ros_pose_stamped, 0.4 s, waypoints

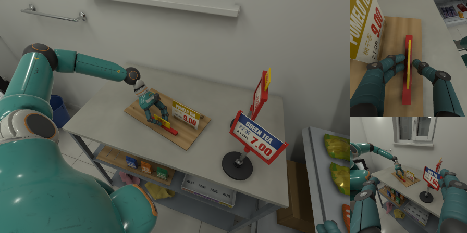R 321 -195 1170, 33 94 -7, 94 -33 8, 126, tips 0 -75 146, 12 74 147, -12 74 147. L 419 333 867, 19 -61 -77, -95 -32 1, 16, tips 0 17 145, 12 -16 147, -12 -16 147. Base. Camera 176 -114 1487, 38 53 -76, 82 -57 1
right_pose: {position: {x: 0.3209, y: -0.1955, z: 1.1697}, orientation: {x: -0.580, y: -0.447, z: -0.573, w: 0.369}}
right_gripper: {position: 0.1261}
right_thumb: {thumb_x: 0.0000, thumb_y: -0.0749, thumb_z: 0.1456}
right_index: {index_x: 0.0115, index_y: 0.0736, index_z: 0.1467}
right_middle: {middle_x: -0.0115, middle_y: 0.0736, middle_z: 0.1467}
left_pose: {position: {x: 0.4188, y: 0.3326, z: 0.8672}, orientation: {x: 0.765, y: -0.546, z: 0.273, w: 0.204}}
left_gripper: {position: 0.0156}
left_thumb: {thumb_x: 0.0000, thumb_y: 0.0167, thumb_z: 0.1455}
left_index: {index_x: 0.0115, index_y: -0.0159, index_z: 0.1466}
left_middle: {middle_x: -0.0115, middle_y: -0.0160, middle_z: 0.1465}
base: {forward: 0.0000, left: 0.0000, turn_left: 0.000}

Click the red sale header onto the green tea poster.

right_pose: {position: {x: 0.3209, y: -0.1954, z: 1.1698}, orientation: {x: -0.580, y: -0.447, z: -0.573, w: 0.369}}
left_pose: {position: {x: 0.4188, y: 0.3326, z: 0.8677}, orientation: {x: 0.765, y: -0.547, z: 0.273, w: 0.204}}
left_gripper: {position: 0.0061}
left_thumb: {thumb_x: 0.0000, thumb_y: 0.0127, thumb_z: 0.1455}
left_index: {index_x: 0.0115, index_y: -0.0119, index_z: 0.1465}
left_middle: {middle_x: -0.0115, middle_y: -0.0109, middle_z: 0.1467}
base: {forward: -0.0002, left: 0.0000, turn_left: 0.000}
